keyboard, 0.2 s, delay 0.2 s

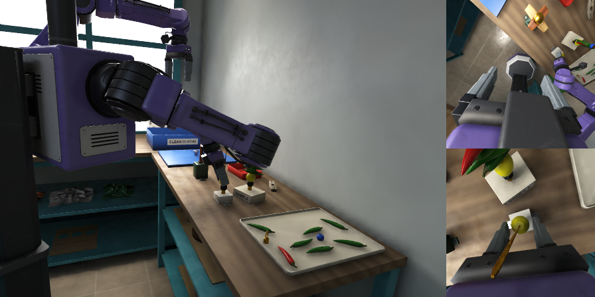R 20 340 948, 36 93 10, 27 0 -96, 47. L -182 -18 1119, 0 100 0, 81 0 -58, 94. Base. Camera 426, 1 23 97, 100 -6 0

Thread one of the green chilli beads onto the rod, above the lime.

R> a11 r20 s19
